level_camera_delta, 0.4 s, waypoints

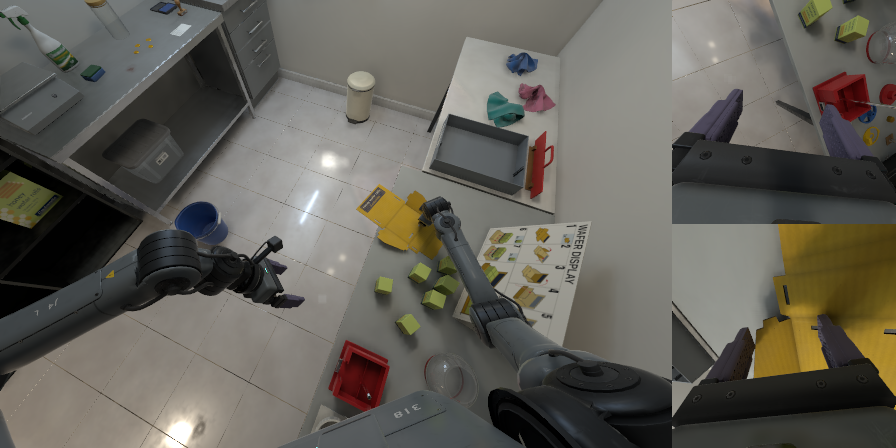R 392 855 414, 27 91 32, -59 42 -69, 77. L -120 589 88, 45 89 1, 53 -26 -81, 94. Base. Camera 1668, 0 92 40, 100 0 0

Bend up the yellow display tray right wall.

R499503495504498495515 L499500498500500500500 B500500500
